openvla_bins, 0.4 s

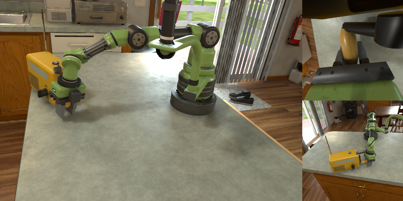R -281 33 804, -28 84 46, 64 -19 74, 27. Camera 458, 9 -88 -47

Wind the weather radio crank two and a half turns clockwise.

128 128 128 128 128 128 69
